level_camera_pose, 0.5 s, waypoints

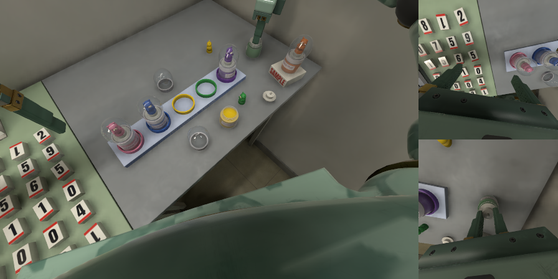R 160 329 514, 0 100 0, 39 0 92, 22. L -315 229 108, 0 100 1, 96 0 29, 110. Base. Camera 1192, 0 92 40, 100 0 0
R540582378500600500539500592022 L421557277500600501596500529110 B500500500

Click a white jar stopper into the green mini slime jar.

R540587378500600500539500592000
